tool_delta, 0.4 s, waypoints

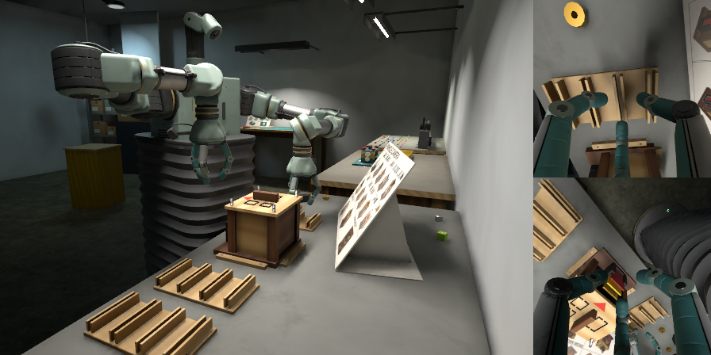R -149 192 870, 1 100 1, 10 -1 99, 44, tips 0 -30 147, 26 15 147, -26 15 146. L 113 315 1063, 0 100 0, 100 0 -4, 44, tips 0 30 147, 26 -15 146, -26 -15 147. Base. Camera 387, 0 22 98, 100 -1 0

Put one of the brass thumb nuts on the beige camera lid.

R500498501500500501499t500500500i499500499m500500500 L499499500500500500501t500500500i500500501m500500500 B500509533
